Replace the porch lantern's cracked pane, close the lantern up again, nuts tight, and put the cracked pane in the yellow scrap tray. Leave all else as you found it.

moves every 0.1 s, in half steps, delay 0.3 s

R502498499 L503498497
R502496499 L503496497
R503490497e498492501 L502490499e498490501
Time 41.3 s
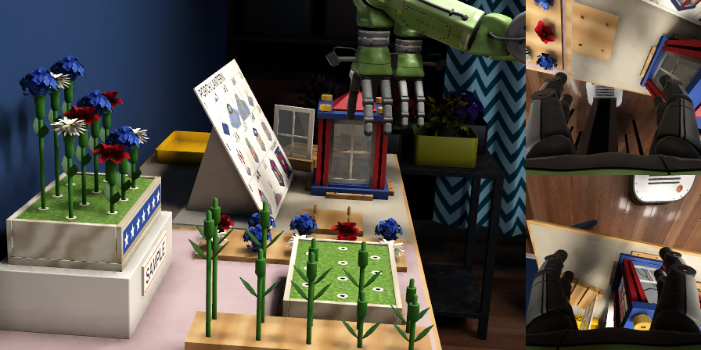C515 R585593749500600500513500401126t518426647i518574647m482574647r482426647e654546717 L555582672500600500487500599126t518574647i518426647m482426647r482574647e624534640

R503486497e500488500 L502486499e498486501
hold
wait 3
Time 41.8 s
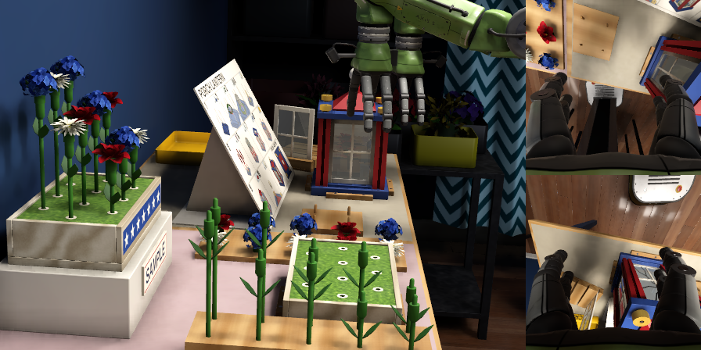C515 R585592749500600500513500401126t518426647i518574647m482574647r482426647e653544717 L555580673500600500487500599126t518574647i518426647m482426647r482574647e624532640

R501498497 L503498497
R501498496 L502498493 B500499499
R500498489 L502498489 B499497498
R499498485500498500500 L501498485500498500500 B499496497
R499498485 L502498482 B499495497
R498498482 L502498480 B499494496
R495498474500498500500 L501500474500498500500 B498492495
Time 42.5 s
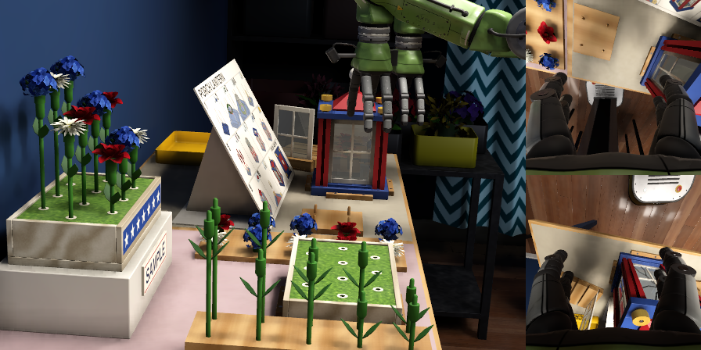C515 R585592748500600500513500401126t518426647i518574647m482574647r482426647e654544718 L555580672501600500487500599126t518574647i518426647m482426647r482574647e624532640

R494498470 L502500470 B498491494
R493500469501498502500 L500498466500496500500 B498490493
R492500467501496502500 L501498463 B498489493
R493500464498496501500 L500498460500498500500 B497488492
R491498461498496501500 L501500457500496500500 B497488491
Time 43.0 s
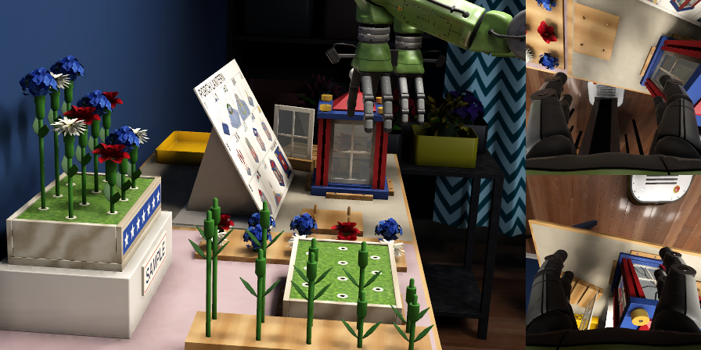C515 R585591748500600500513500401126t518426647i518574647m482574647r482426647e656545722 L555580672501600500487500599126t518574647i518426647m482426647r482574647e625533642

R490498459500496500500 L500498455 B497487491
R489498457500496500500 L500498452500496500500 B497486491
R488498455500496500500 L499498449500496500500 B496485490
R487498453500496500500 L500500448498496501500 B496485489
R488498451498496501500 L500498448498496501500 B496484489
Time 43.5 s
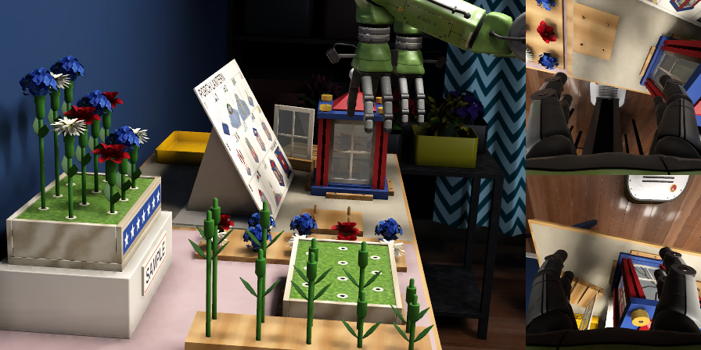C515 R585592748500600500513500401126t518426647i518574647m482574647r482426647e658546729 L555580672500600500487500599126t518574647i518426647m482426647r482574647e626534646

R489498450498496501500 L501498447500494500500 B496484489
R489498450498496501500 L500498445 B496483489
R488498449500496500500 L501500445500496500500 B497483489
R487498449500494500500 L498500444500496500500 B497484489
R488500451 L498500445497496499500 B496484489
